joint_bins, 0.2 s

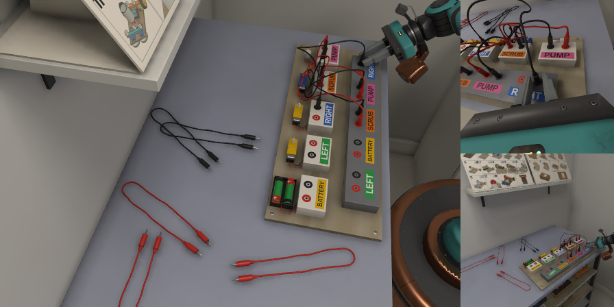R joints 70 -10 130 66 65 69, 398 -388 61, 84 10 -53, 13 -99 0, 22. Camera 797 588 852, -1 -63 -78, -100 1 0

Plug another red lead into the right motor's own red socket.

133 126 127 126 133 129 50
